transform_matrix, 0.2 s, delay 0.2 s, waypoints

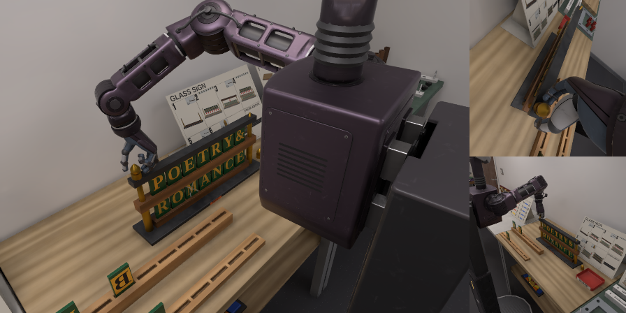R 510 30 239, 13 39 -91, -30 -86 -41, 36, tips 13 15 104, 20 64 105, 5 64 105, -9 34 55, -18 33 50. Base. Camera -86 394 729, 50 -65 -58, -80 -60 -1
matrix: 0.945 -0.300 0.133 0.510 -0.328 -0.861 0.388 0.030 -0.002 -0.411 -0.912 0.239; gripper: 0.036; thumb: 0.013 0.015 0.104; index: 0.020 0.064 0.105; middle: 0.005 0.064 0.105; ring: -0.009 0.034 0.055; little: -0.018 0.033 0.050
base: 0.000 0.000 0.000

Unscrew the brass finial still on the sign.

matrix: 0.946 -0.297 0.132 0.510 -0.325 -0.862 0.389 0.031 -0.002 -0.411 -0.912 0.239; gripper: 0.027; thumb: 0.013 0.020 0.104; index: 0.020 0.059 0.105; middle: 0.005 0.059 0.105; little: -0.017 0.033 0.050
